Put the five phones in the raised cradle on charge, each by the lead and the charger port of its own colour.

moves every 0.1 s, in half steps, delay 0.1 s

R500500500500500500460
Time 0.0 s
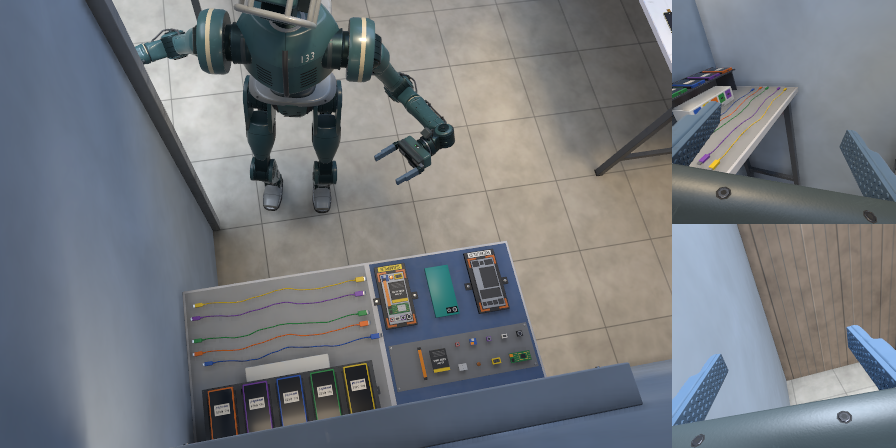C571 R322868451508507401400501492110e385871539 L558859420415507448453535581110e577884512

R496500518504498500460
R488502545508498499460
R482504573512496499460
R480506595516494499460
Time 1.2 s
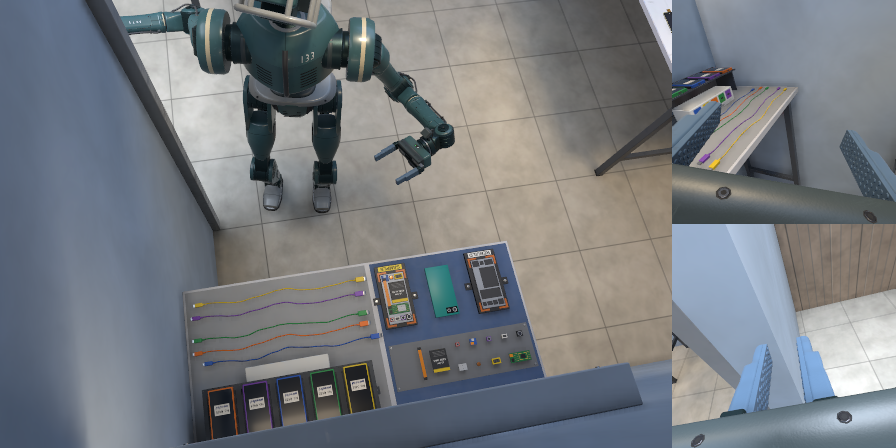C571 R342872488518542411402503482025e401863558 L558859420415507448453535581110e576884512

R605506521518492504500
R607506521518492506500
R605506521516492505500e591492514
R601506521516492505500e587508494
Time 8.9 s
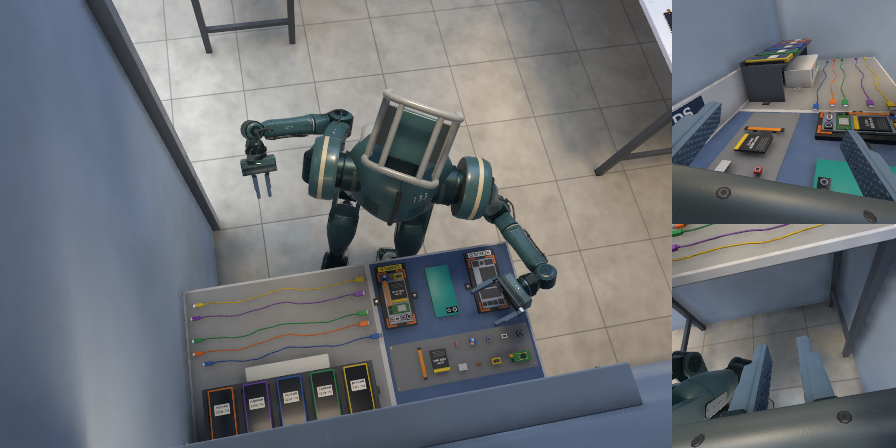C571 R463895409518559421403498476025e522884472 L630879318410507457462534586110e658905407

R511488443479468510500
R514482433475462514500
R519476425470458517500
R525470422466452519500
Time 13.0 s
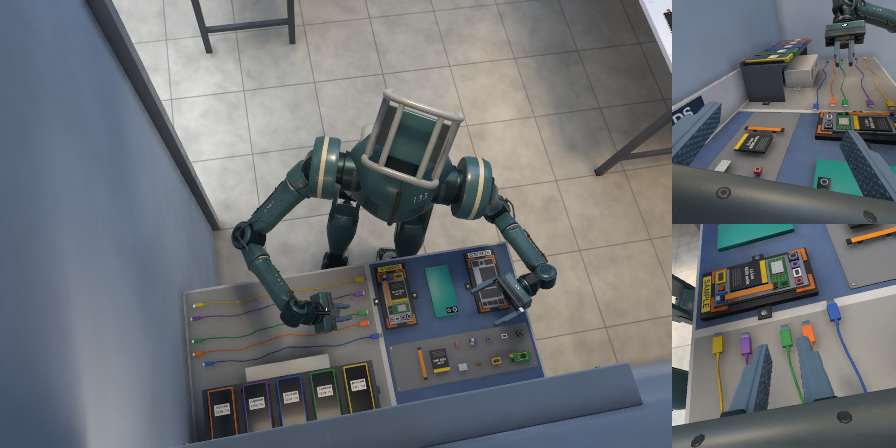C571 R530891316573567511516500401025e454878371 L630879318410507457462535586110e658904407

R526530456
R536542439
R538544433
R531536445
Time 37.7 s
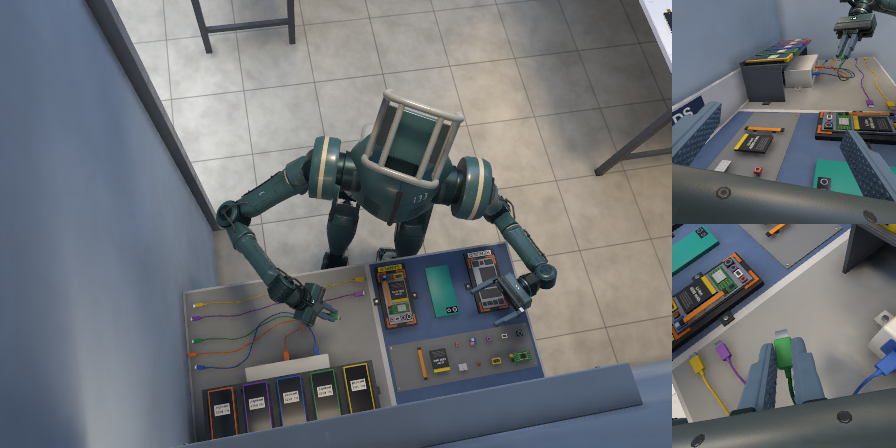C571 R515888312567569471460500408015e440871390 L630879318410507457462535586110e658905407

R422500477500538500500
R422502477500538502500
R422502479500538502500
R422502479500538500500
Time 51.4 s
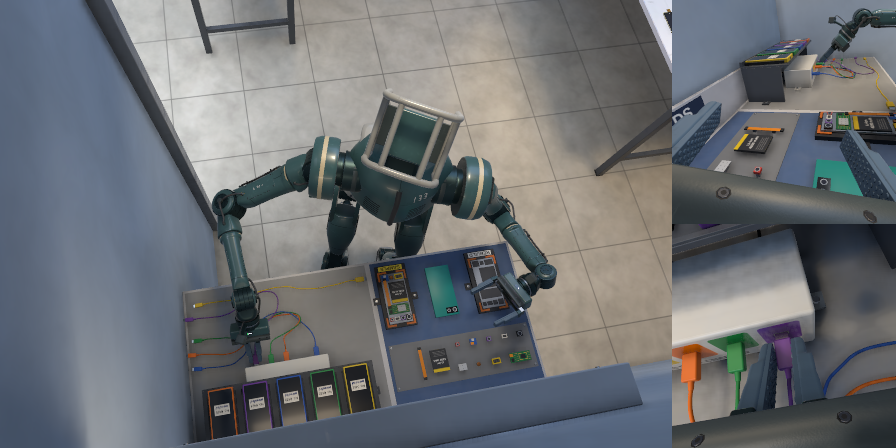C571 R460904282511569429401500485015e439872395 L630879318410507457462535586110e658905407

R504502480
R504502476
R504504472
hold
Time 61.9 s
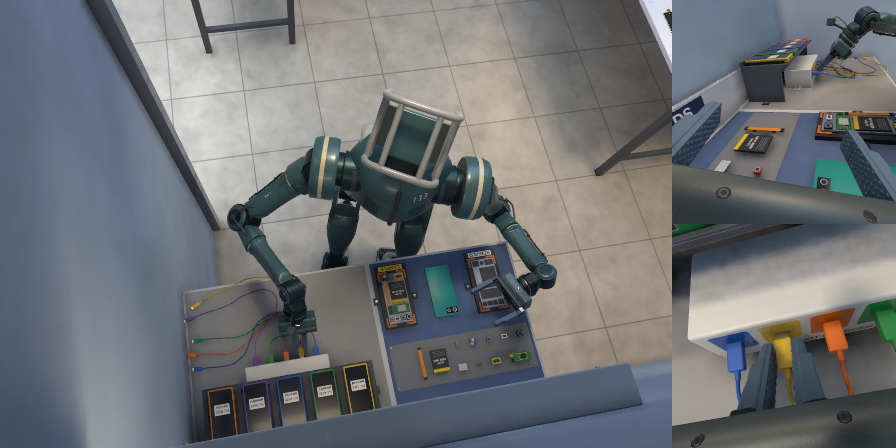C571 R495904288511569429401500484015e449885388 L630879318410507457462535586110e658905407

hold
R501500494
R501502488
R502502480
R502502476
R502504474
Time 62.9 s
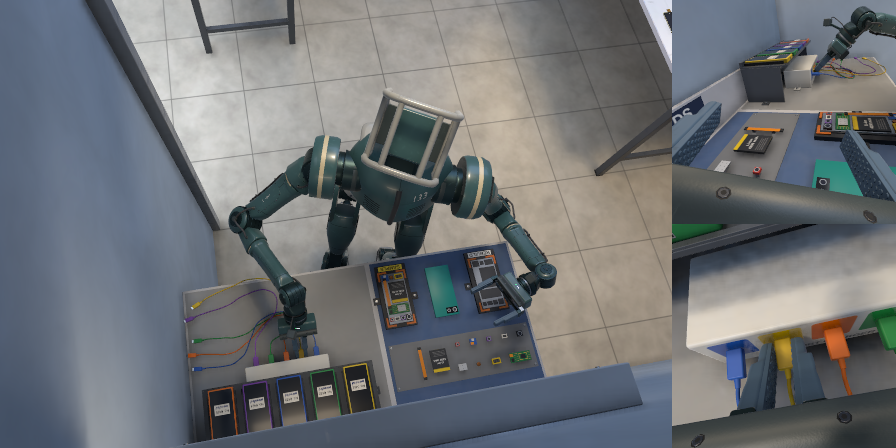C571 R495904286511570429401500484015e450885386 L630879318410507457462535586110e658905407

R500500504
hold
R502500502500498500500
hold
hold
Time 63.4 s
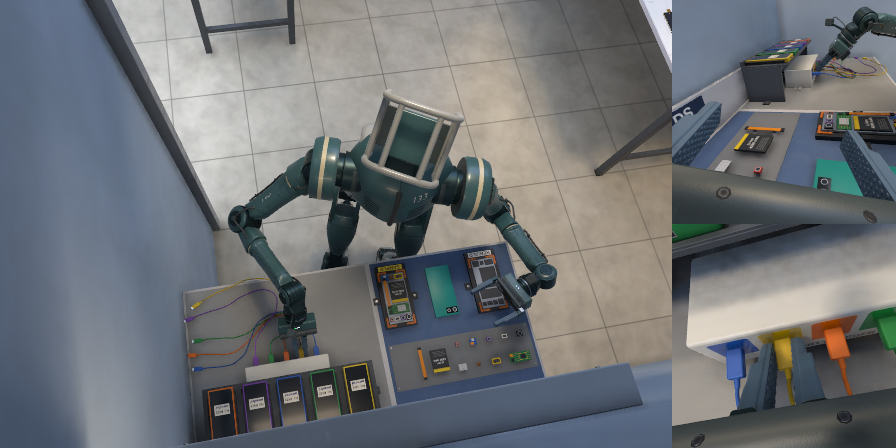C571 R495904286512569428401500484015e450885387 L630879318410507457462535586110e658905407

R500500504500500500510
R500500504500500500509
R500498502
hold
R500496502
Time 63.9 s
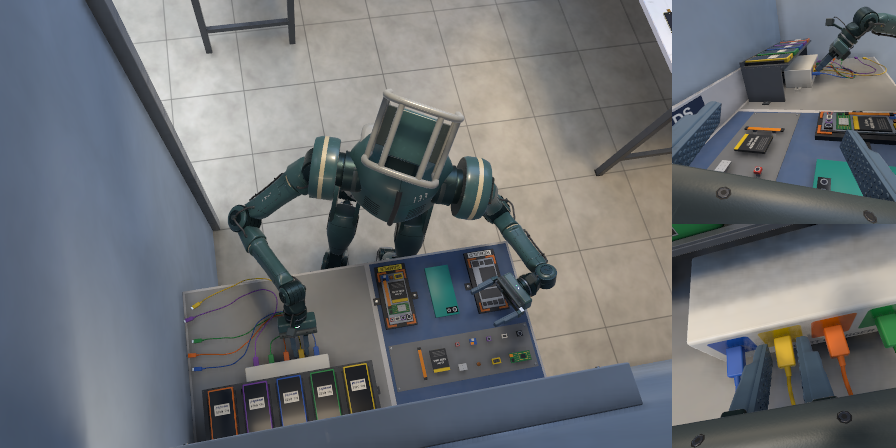C571 R495904286512569428401500484024e450885388 L630879318410507457462535586110e658905407

R495478514
R486458527500504500497
R468454541500514500500
R451460554500522500500
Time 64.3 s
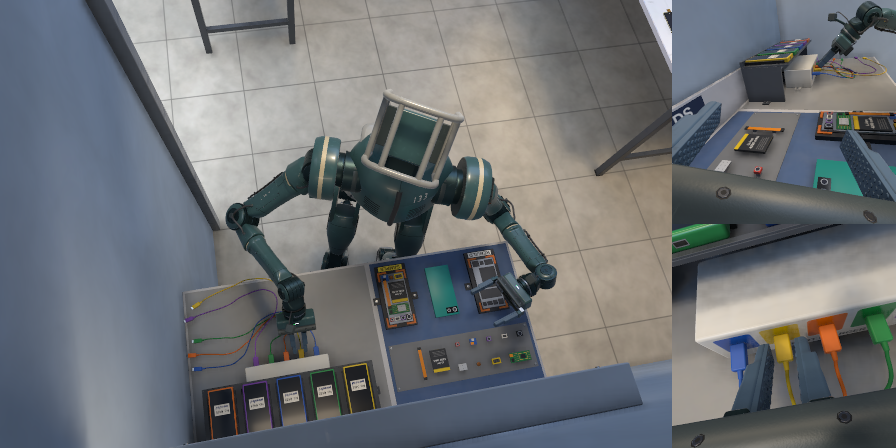C571 R493899289511569428401500485021e447883389 L630879318410507457462535586110e658905407

R434470560500528500500
R422476563500534500500
R416484561500536500500
R409490558500538502500
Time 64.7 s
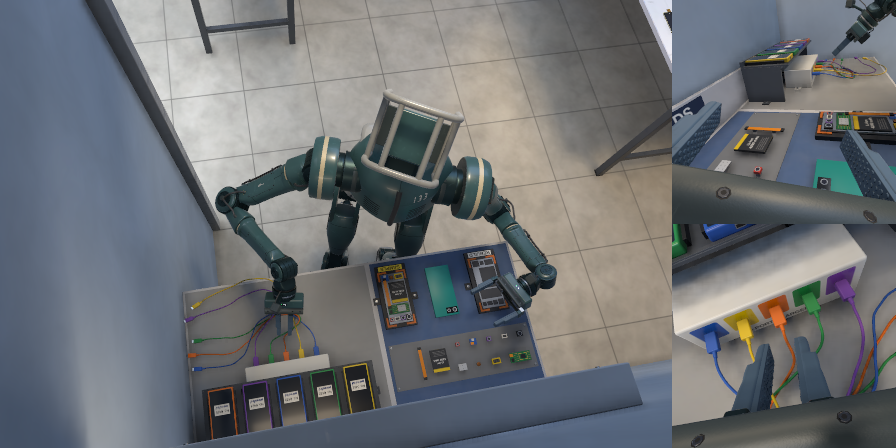C571 R477891304494568427400500509021e438873405 L630879318410507457462535586110e658905407

R405496554500538502500
R405500550500536500500
R418500541498530500500
R433500532498526502500
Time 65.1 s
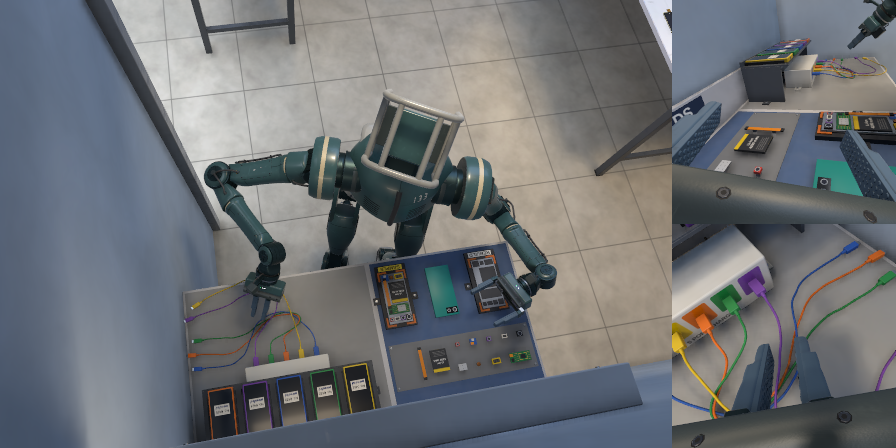C571 R457890315474568431406500535021e431856418 L630879318410507457462535586110e658905407

R443500527500522502500e497476530
R435502534500524500500e514530541
R418506547500532500500
R405512554500536502500
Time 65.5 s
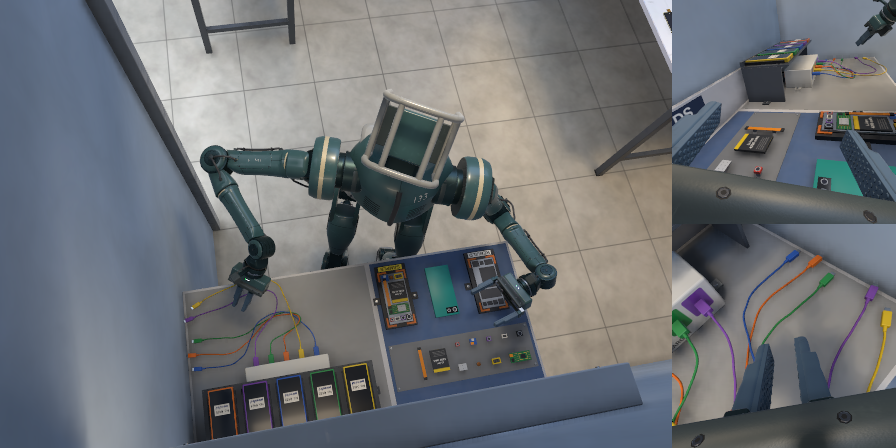C571 R444891322462567436414501551021e434859427 L630879318410507457462534586110e658905407

R407518554500538502500
R418532543500538502500
R431548526500536502500e506512503
R451552510500530502500e497504486
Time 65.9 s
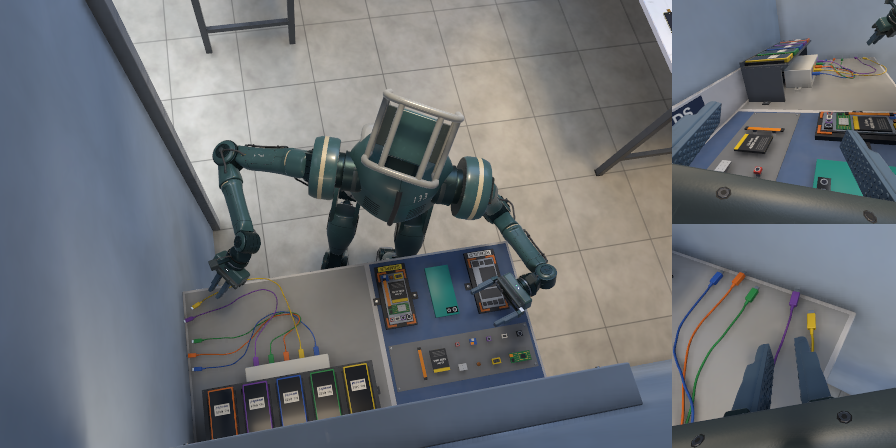C571 R424896332446567449432500573021e438868433 L630879318410507457462535586110e658905407

R470544497500520502500
R486528495500512502500
R496512498
hold
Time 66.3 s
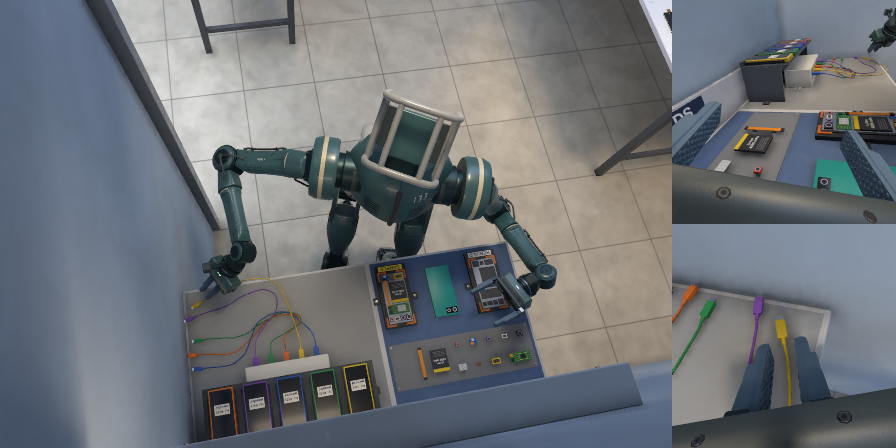C571 R418904332438566457443500582021e438869430 L630879318410507457462535586110e658905407

hold
R498502498
R487510487
R474520476
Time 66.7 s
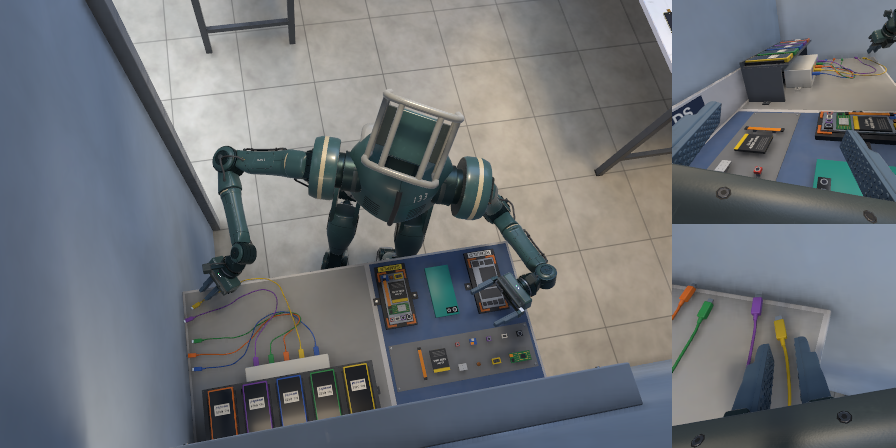C571 R417905331438566457442500582021e438869429 L630879318410507457462535586110e658905407

R468528471500498498500
R472526473
R480524480
R487520487
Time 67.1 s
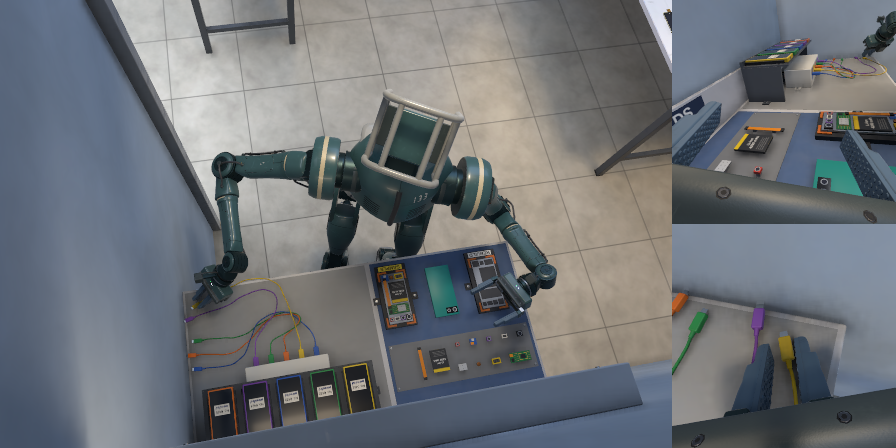C571 R412910325439566456442500581021e437870425 L630879318410507457462535586110e658905407

R491520493
R492518495
R496512498
hold
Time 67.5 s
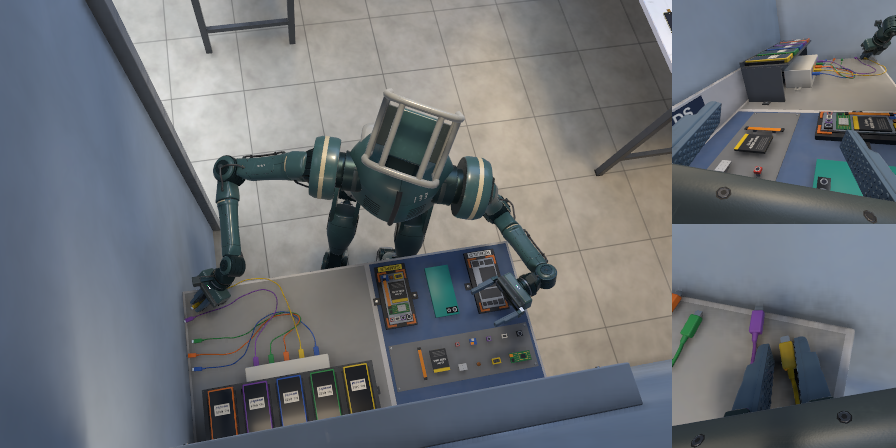C571 R410913324439566456442500581021e438872423 L630879318410507457462535586110e658905407

R496510500502500500479
hold
hold
hold
hold
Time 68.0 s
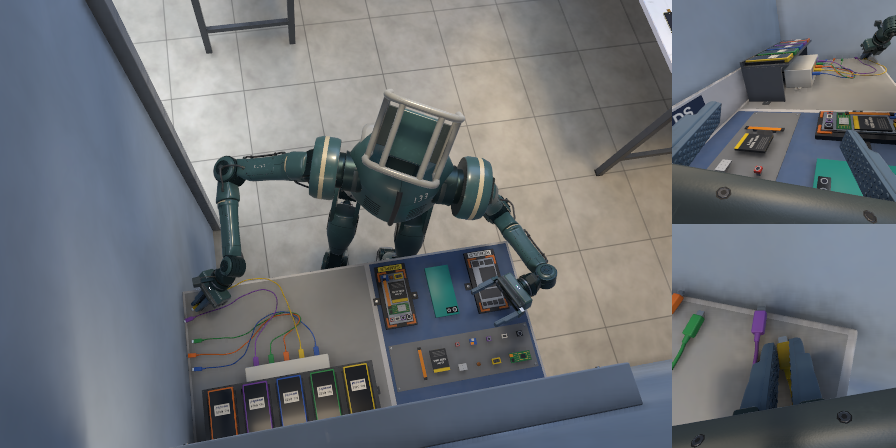C571 R410913323439566455441500581012e438872423 L630879318410507457462534586110e658905407

hold
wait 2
Re490480497
Re477452492
Re473440486
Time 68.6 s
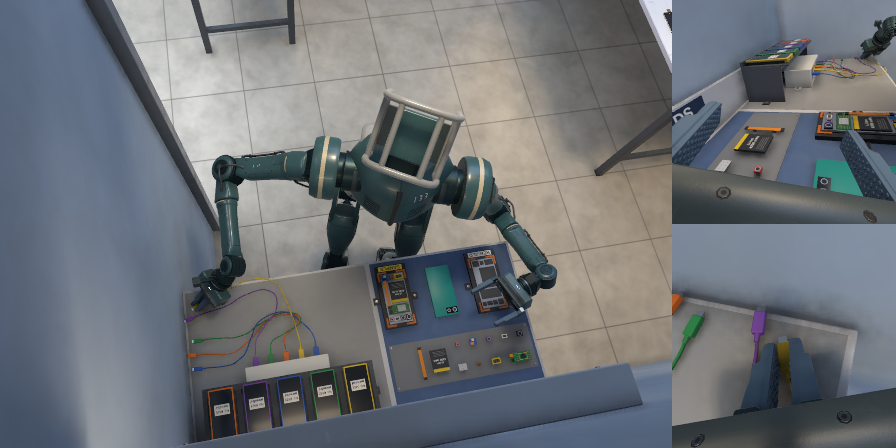C571 R410913323439565455441500581011e437871423 L630879318410507457462535586110e658904407

R498510502e475440484
Re481448484
Re485454485
Re489462485
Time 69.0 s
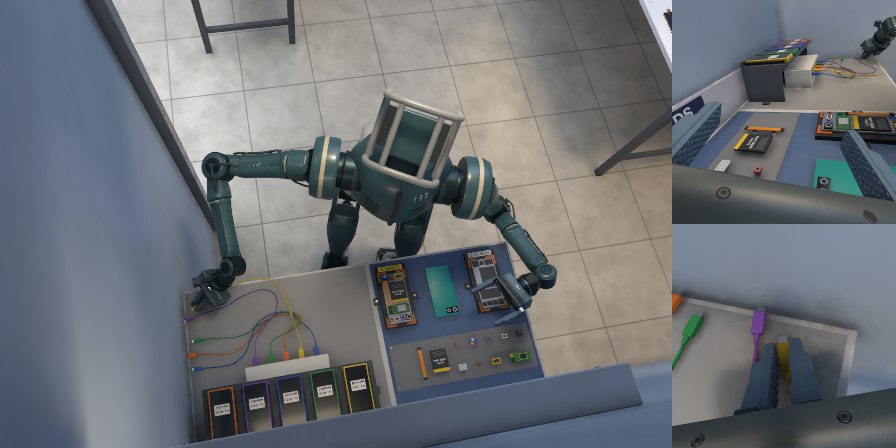C571 R410913323439565456441500581011e432858419 L630879318410507457462535586110e658905407

Re493472487
Re495478490
hold
Re497484492
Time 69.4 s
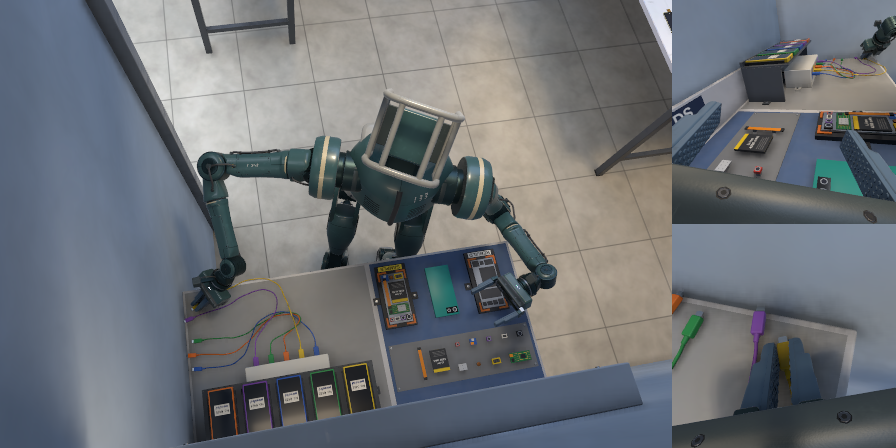C571 R410913324439566456441500581011e430850416 L630879318410507457462534586110e658905407

hold
Re499492494
hold
Re499492494
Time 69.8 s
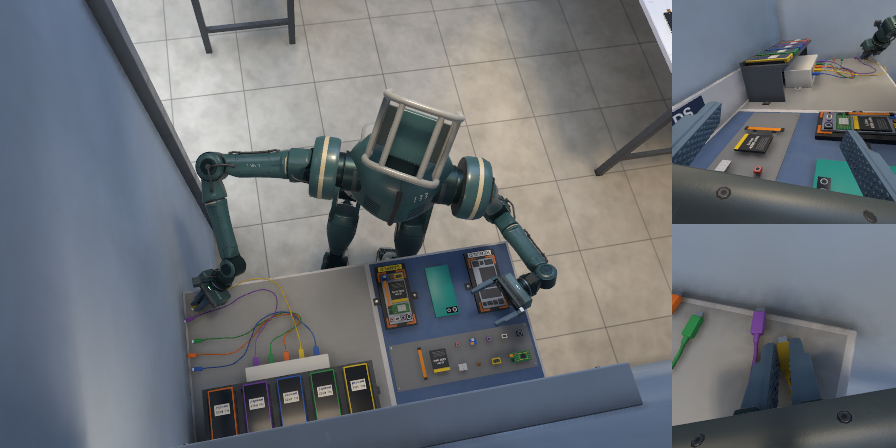C571 R410913324439566456442500581011e430847415 L630879318410507457462535586110e658905407

hold
R500510500e497490494
Re499492494
hold
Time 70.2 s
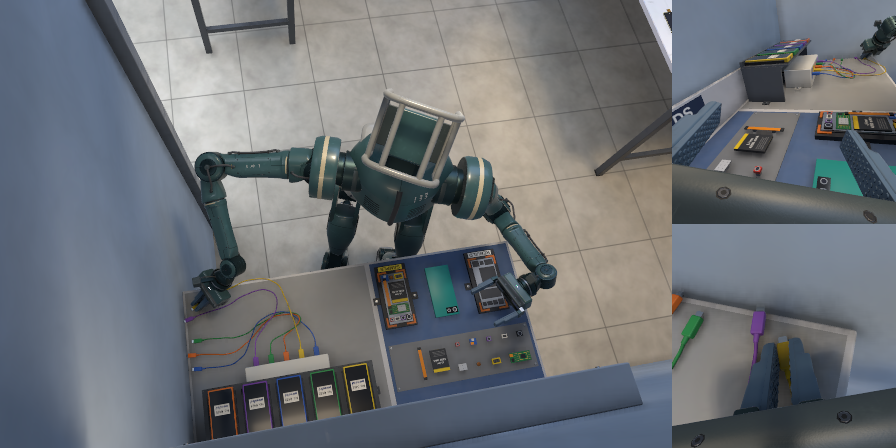C571 R410913324439566456442500581011e429845414 L630880318410507457462534586110e658905407

R500508500
R502492500
R508464503500498498500
R520432504500494500500
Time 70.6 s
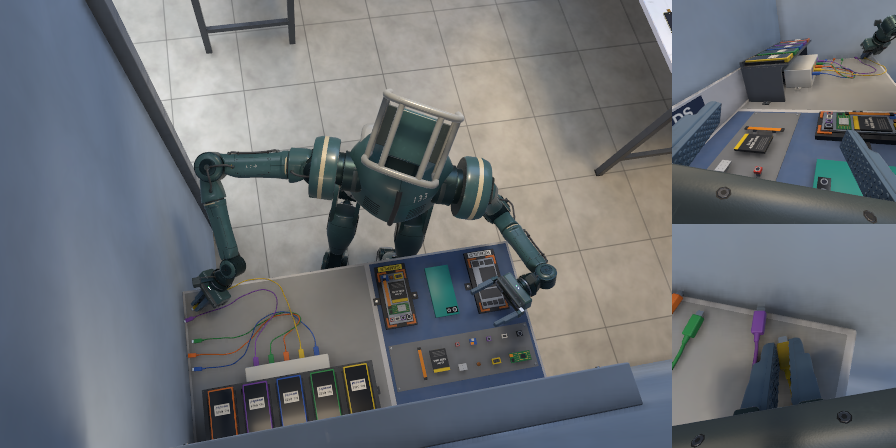C571 R410910324439566456441500581011e429843415 L630879318410507457462534586110e657904407

R534420505500490500500
R544416502500484500500
R554414499500480500500e505474535 Le502500500
R567414496500476500500e505482531
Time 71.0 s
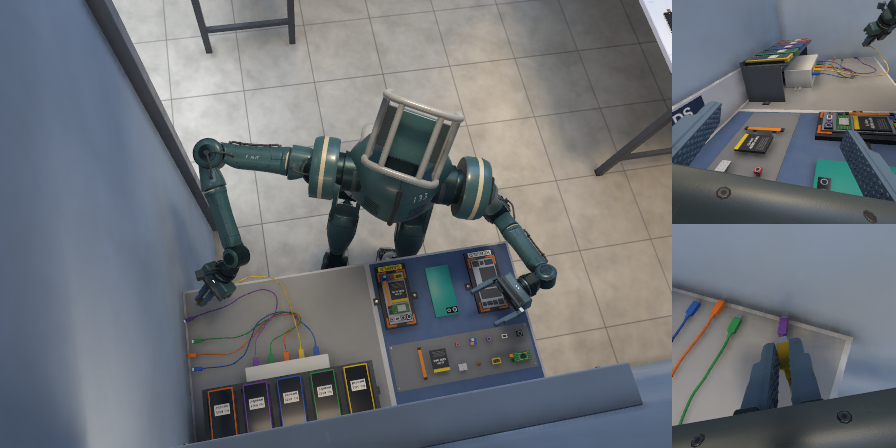C571 R419892325444566450433500574011e430835421 L630879318410507457462535586110e658904407

R577418493500474500500e502490520
R583438487500474500500
R594456478500474500500
R603476473500474500500
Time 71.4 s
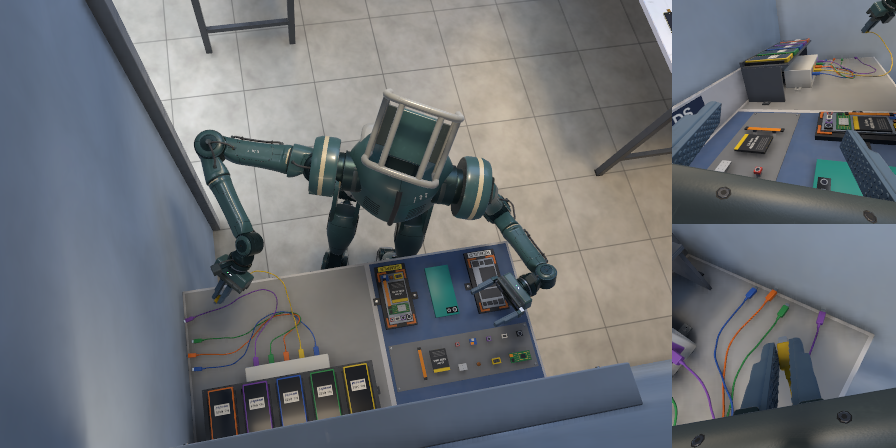C571 R435879323454566441421500561011e430834424 L630879318410507457462535586110e658904407

R605490469500474500500
R605498467500476498500
R605500465498476498500
R605502465498476500500
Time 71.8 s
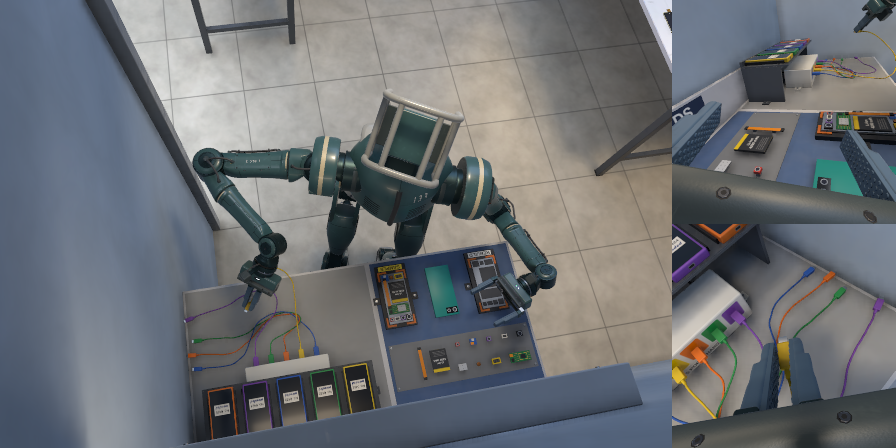C571 R458876316466566433411500546011e429840412 L630879318410507457462535586110e658904407

R607502467500476500500
R605500469500476500500e520532411
R605500469500476500500
R607500469500474498500
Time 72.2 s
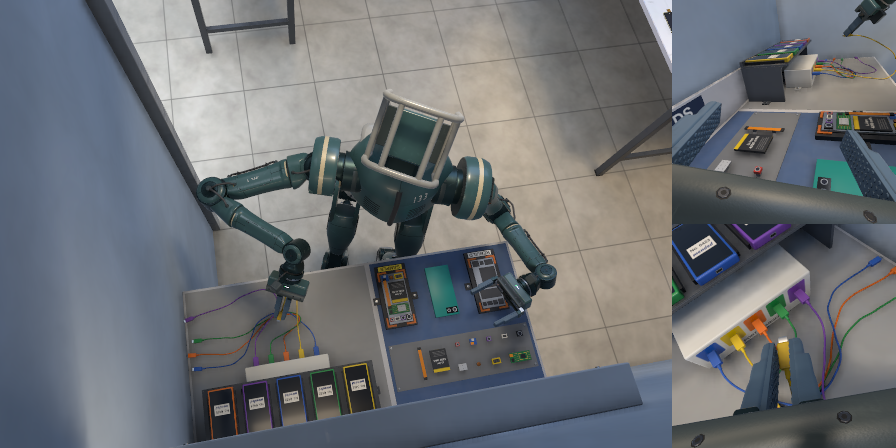C571 R485877309480566427404500526011e433850389 L630879318410507457462535586110e658905407

R607500471500476498500
R607500471498476500500
R605502469498476500500
R602504463500476500500
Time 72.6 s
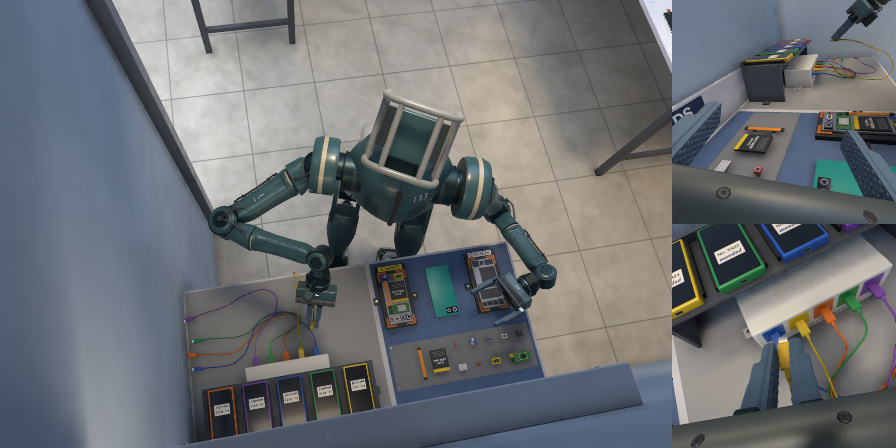C571 R508877302494566425400500508011e444857370 L630879318410507457462535586110e658904407

R602508457500474498500e554510433
R591516452500476498500
R573520446498478500500
R549524450498482500500
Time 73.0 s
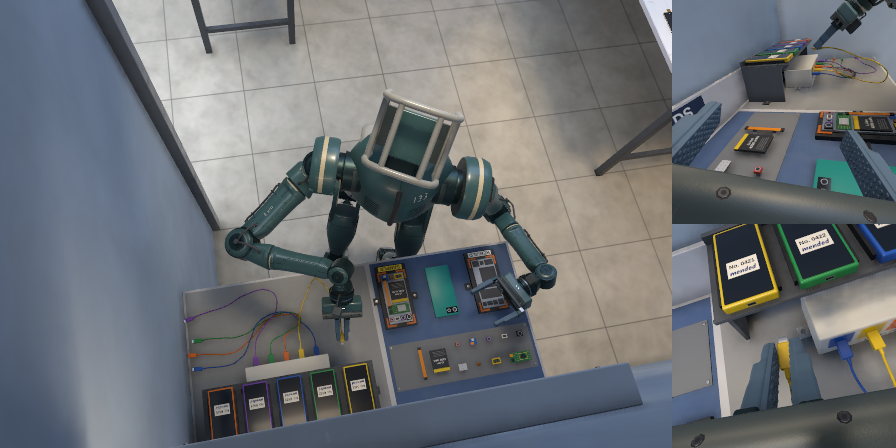C571 R526879293506566425400500493011e453859360 L630879318410507457462535586110e658904407

R526524456500486498500
R509516471500492498500
R501506488
hold
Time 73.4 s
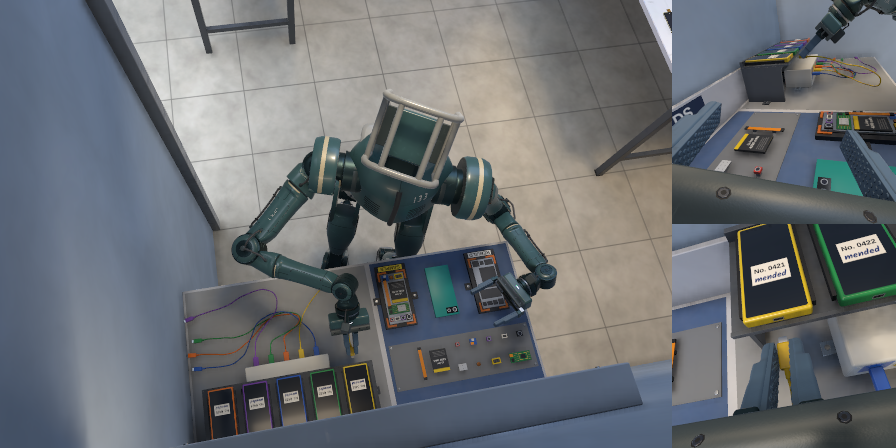C571 R532883285513566426401501484011e458861356 L630879318410507457462535586110e658904407

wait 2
R500500498
R503498488
R506496480
R504496480500500502500
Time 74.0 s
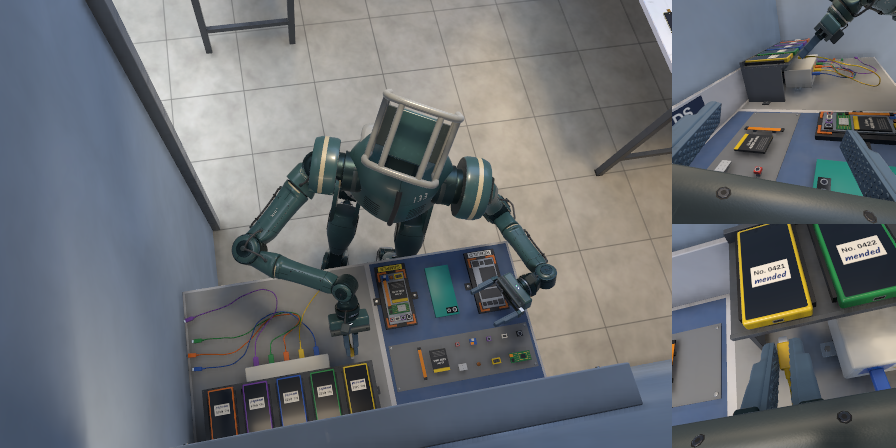C571 R532883284513566426401501484011e458861356 L630879318410507457462535586110e658904407

R503500486
R503502488
R501502486
R501500490
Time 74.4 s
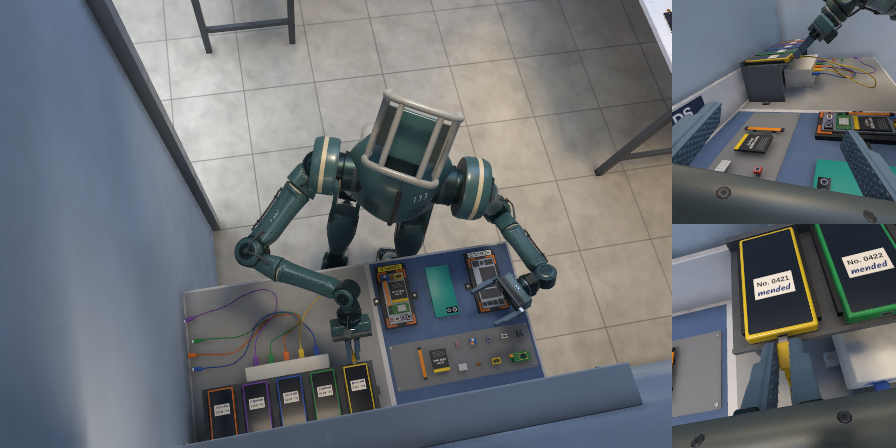C571 R533883280512566426401500484011e460861354 L630879318410507457462535586110e658904407

hold
hold
R501502488
R502504480
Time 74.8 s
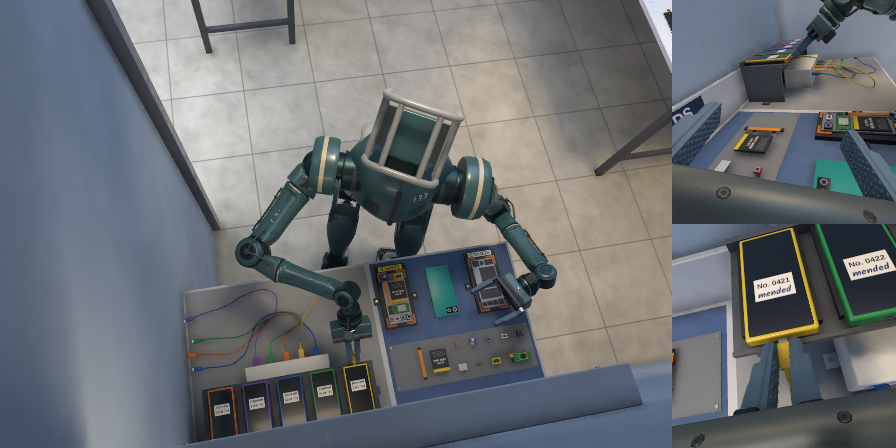C571 R533883280512566426401500484011e461861353 L630879318410507457462535586110e658904407

R502504476
R502506474
R502506478
hold
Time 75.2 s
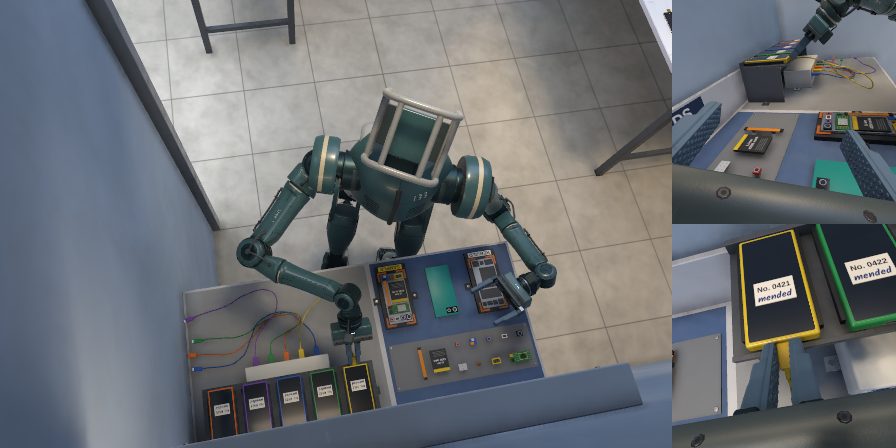C571 R533883279512567426401500484011e462860353 L629879318410507457462535586110e658904407

R499502490
R498500500
R498500502
R500500502
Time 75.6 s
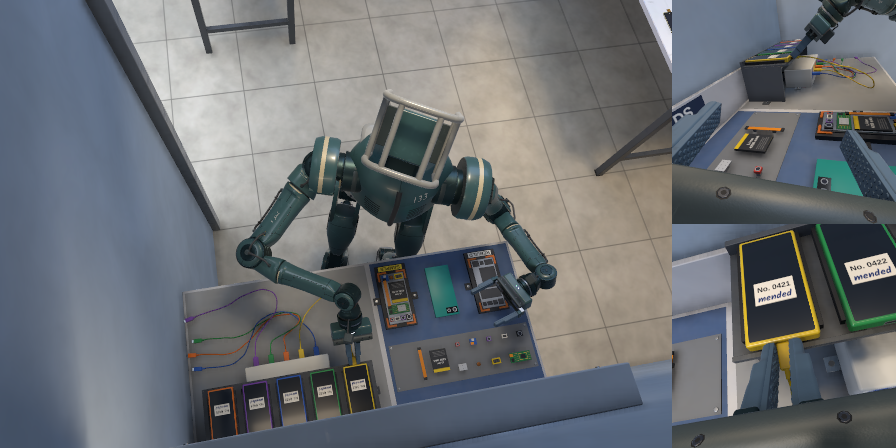C571 R533883279512566426401500484011e461861353 L630879318410507457462534586110e658905407

hold
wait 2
R500498502
R500498504
hold
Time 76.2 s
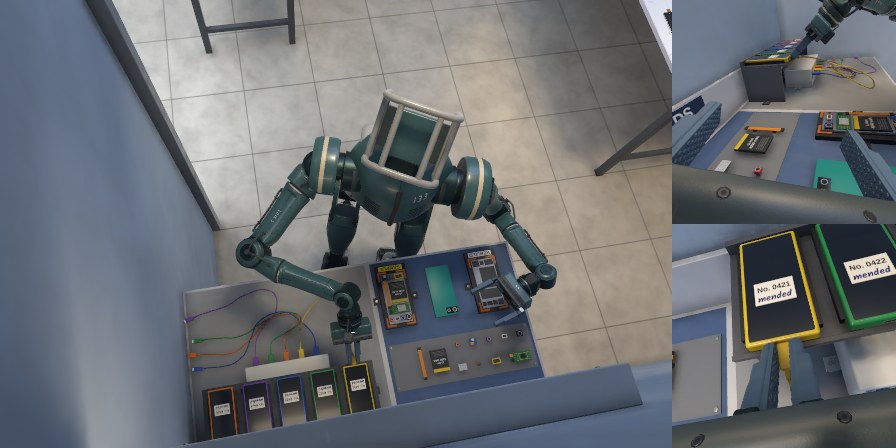C571 R533883279512566426401500484011e461861353 L630879318410507457462534586110e658904407

hold
R500500502500500500510
R500500502500500500509
hold
hold
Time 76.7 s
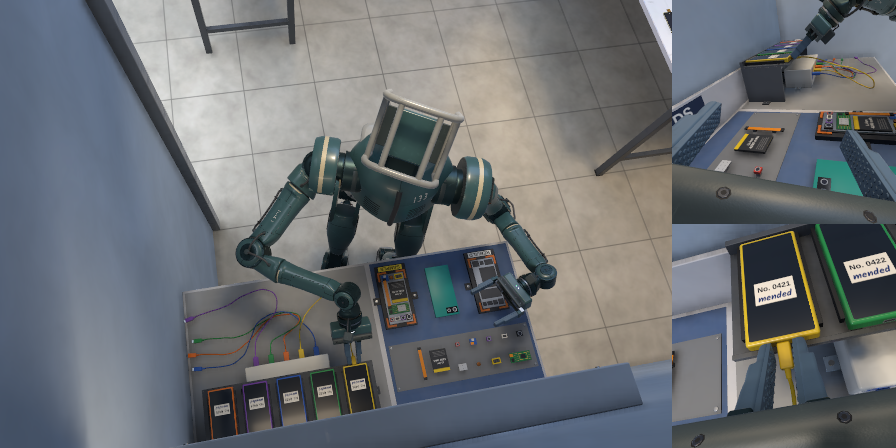C571 R533883279512566426401500484020e461861354 L630879318410507457462535586110e658904407

R495488508
R490464519500502500500
R471452528500510500500e477472508
R445456533500520500500
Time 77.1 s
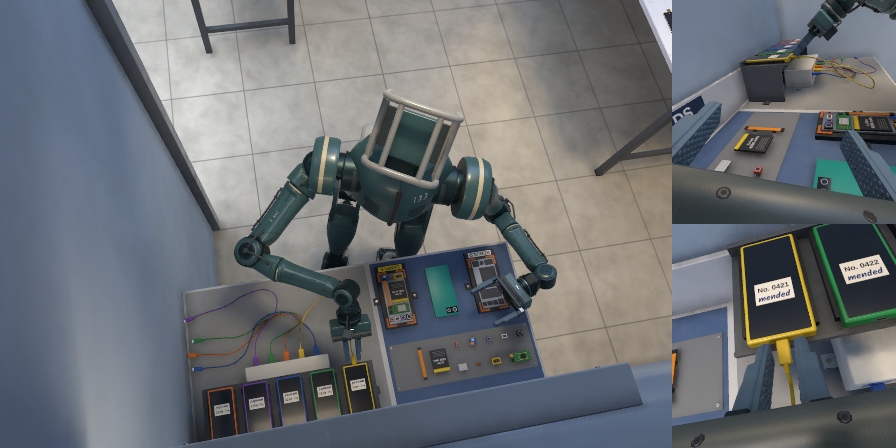C571 R531878282511566425401500485020e458858354 L630879318410507457462535586110e658904407

R423464535500528500500
R411474534500534500500
R405482530500538500500
R399488525500538502500
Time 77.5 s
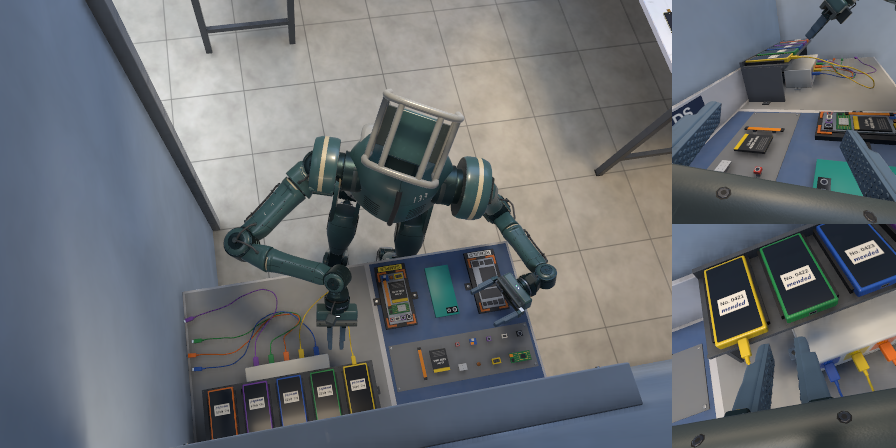C571 R514871290495565424400500508020e450854361 L630879318410507457462535586110e658904407

R396492519500538502500
R394496513502538500500
R395498509500538500500e471484538
R395502509500538502500
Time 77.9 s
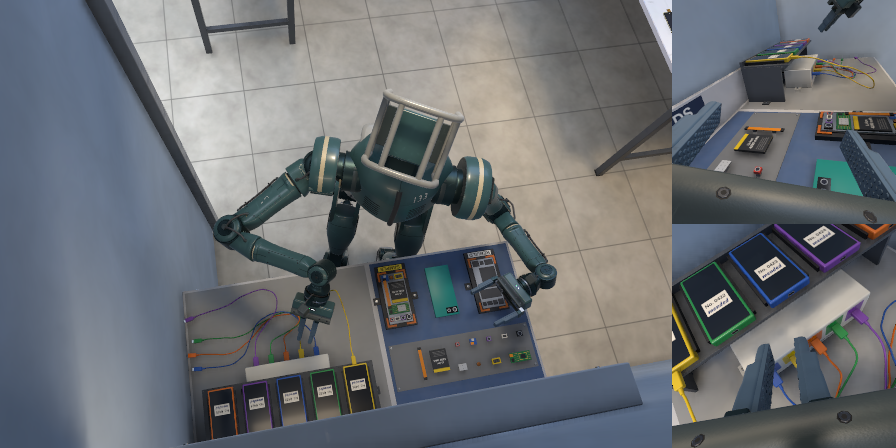C571 R494869293476565428405500532020e444853368 L630879318410507457462535586110e658904407

R395500509500538502500
R397500507500536500500
R399502507500536500500
R399506509500538502500
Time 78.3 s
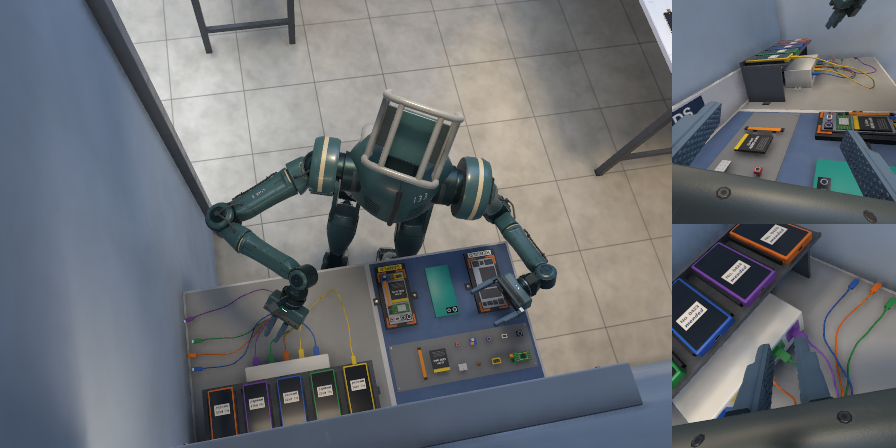C571 R471869295457565438418500557020e439851376 L630879318410507457462535586110e658905407

R405516510500538502500
R411530510500536500500
R417546511500536500500
R427560512500536502500
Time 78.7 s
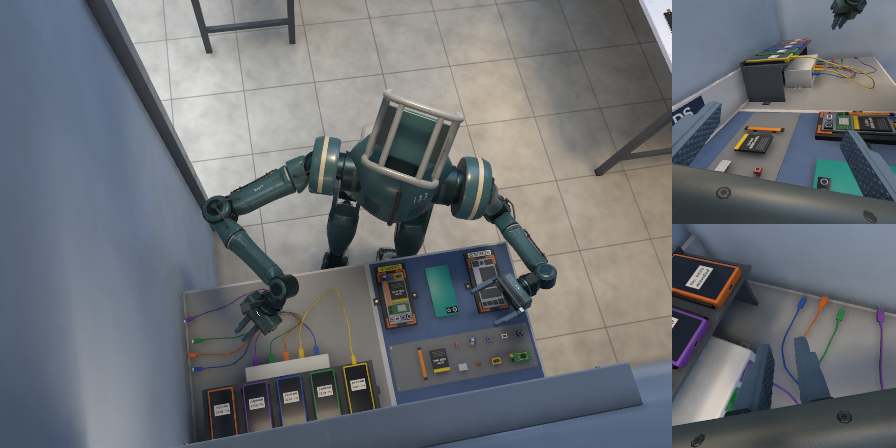C571 R450873297441565452437500578020e437851381 L630879318410507457462535586110e658905407

R433570512500538502500
R437578512500538500500
R441580511500536500500e511520489
R447582507500534500500e514520483
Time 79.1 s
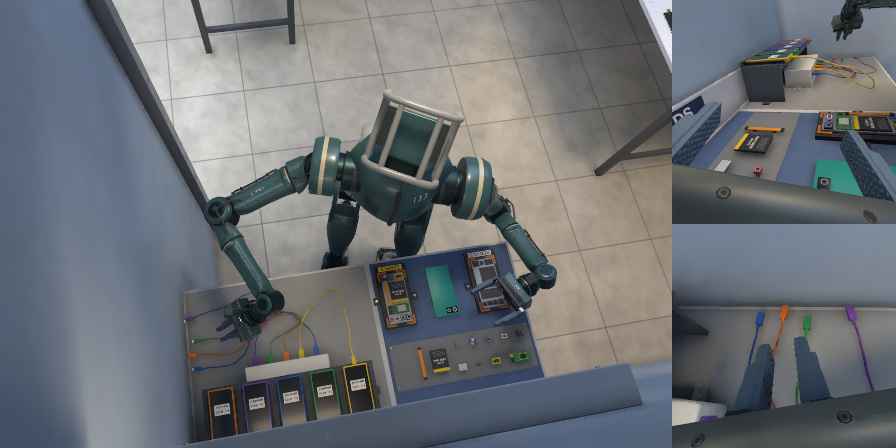C571 R432890300429565473465500594020e438857381 L630879318410507457462535586110e658904407

R458572502500530500500e514512477
R470554501500522502500e514510475
R482532500500514502500e509504485
Re505502492
